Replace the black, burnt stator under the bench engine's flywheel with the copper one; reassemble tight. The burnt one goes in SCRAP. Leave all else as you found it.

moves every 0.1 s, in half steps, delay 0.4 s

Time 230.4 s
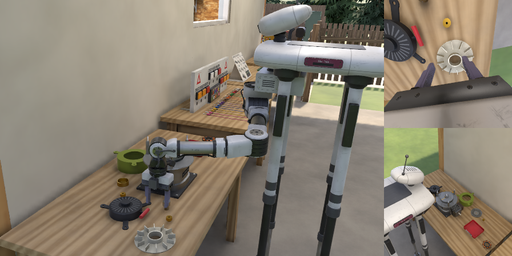C520 R473681547499600499593500464066e565618554

R504444630
R504448630
R503454633
R505460634
R504468636
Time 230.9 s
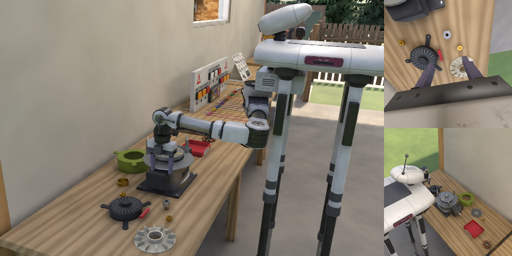C520 R475661578499600499593500464066e563610554

R504474636503498499500
R506488638
R505504634
R504534613e426516541
R503558583
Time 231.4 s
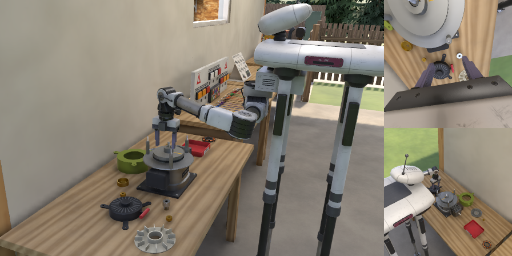C520 R477649612499600499594500465066e549602558

R500558544
R499542515
R500522500
R501508498
hold
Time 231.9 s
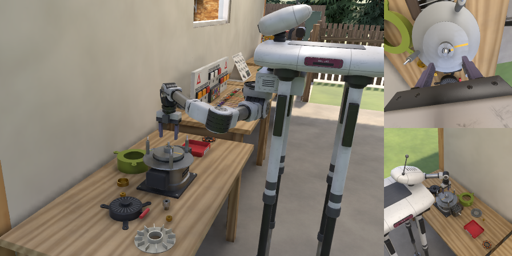C520 R478654644500600500594500465066e529603568

R500502500
hold
hold
hold
R500512500
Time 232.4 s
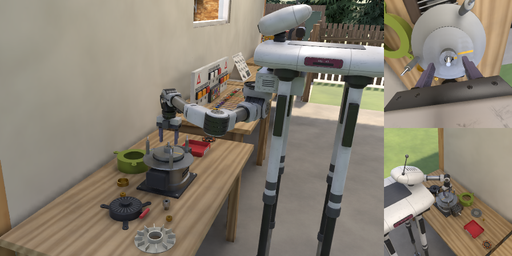C520 R478660645500600500594500465066e528606569

R501526498
R501538498
R500540500
R500534500
R500522500
R500510500
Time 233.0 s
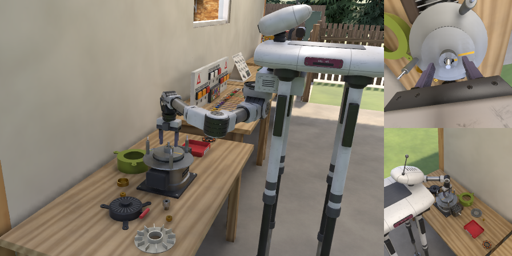C520 R478663645500600500594500465066e528607568

hold
hold
R500500500500500500468
hold
hold
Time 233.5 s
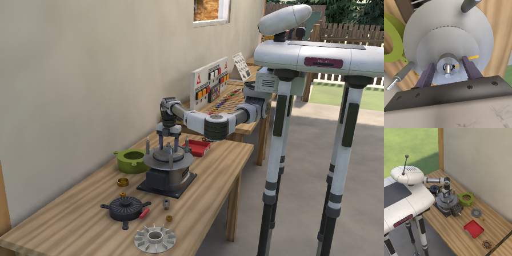C520 R478670645500600500594500465066e528610568

hold
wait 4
R500484500
R500468500
R499448502
R500430500
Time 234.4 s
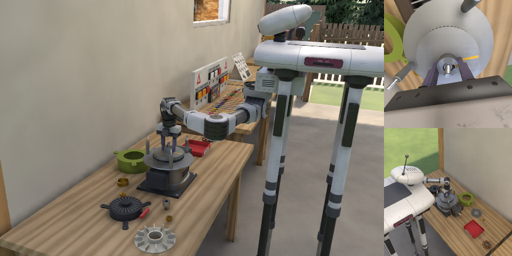C520 R478670645500600500594500465044e528610568

R502408501
R503394503
R513396517
R529410535
R554434566
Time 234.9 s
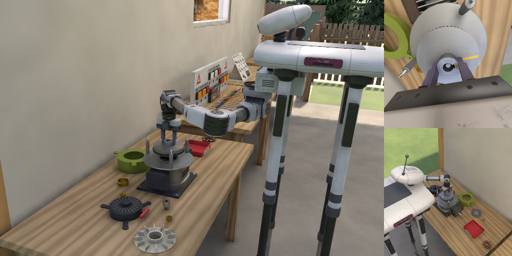C520 R478659645500600500594500465044e528606568

R574460591e460470538
R584482603
R588496604
R589508602
R591516601
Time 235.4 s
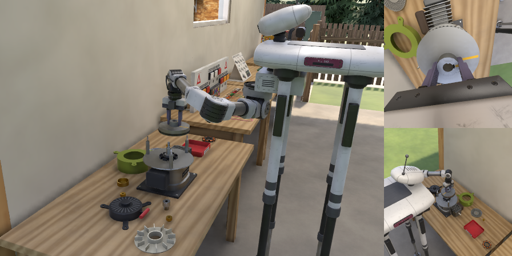C520 R486637655500600500594500466044e525593572

R590524598
R591532597
R592540593
R591548588e445498625
R589558581
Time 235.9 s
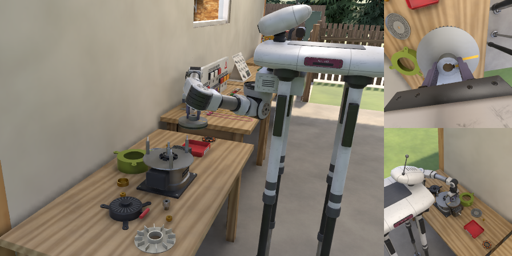C520 R510640682500600500594500466044e511586589

R587568576
R580578570
R576588563
R565600553e485558619
R555610545e490572604
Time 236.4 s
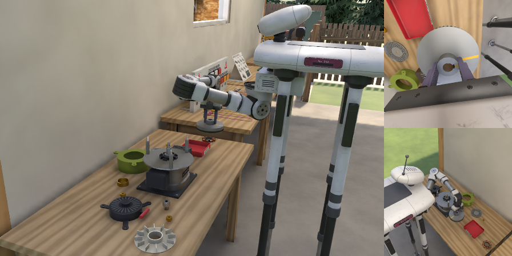C520 R534654705500600500594500466044e496583620

R540620532501500498500e498574584
R529622522
R517608512
R509588505
R502558501
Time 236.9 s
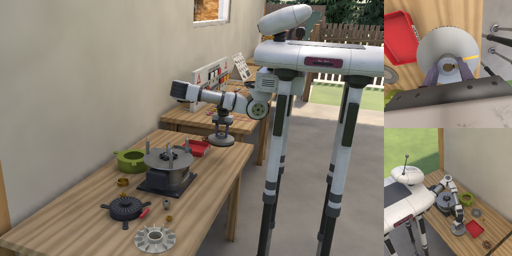C520 R551681719500600500594500465044e491595653

R500532500
R500510500
hold
hold
R501512498502500501516
